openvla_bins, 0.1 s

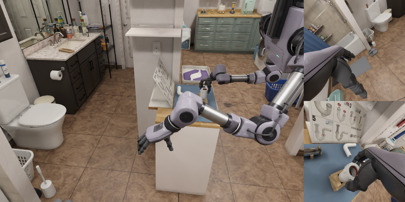R 408 -87 1543, 2 84 54, -46 -47 75, 61, tips 15 8 124, 24 85 125, 5 85 125, -11 40 66, -27 38 59. L 17 184 802, 2 84 54, 99 6 -12, 96, tips 15 12 123, 26 -105 124, 5 -106 125, -16 -106 122, -40 -102 103. Base. Camera 919, -2 -84 -54

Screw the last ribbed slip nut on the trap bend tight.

128 128 128 127 95 107 163 128 128 128 128 128 128 128 128 128 128 128 128 128 128 128 128 128 128 128 128 128 255 128 128 128 128 128 128 128 128 128 128 128 128 128 128 128 128 128 128
